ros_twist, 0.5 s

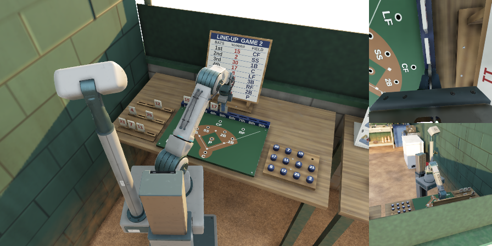R 613 -257 876, 0 1 -100, 93 -37 0, 5. Base. Camera -600 -130 1990, 70 7 -71, 4 -100 -5

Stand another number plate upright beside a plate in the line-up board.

twist: {linear: {x: 0.000, y: 0.000, z: -0.001}, angular: {x: 0.00, y: 0.00, z: 0.00}}
gripper: {position: 0.024}
cmd_vel: {linear: {x: 0.000, y: 0.000}, angular: {z: 0.000}}
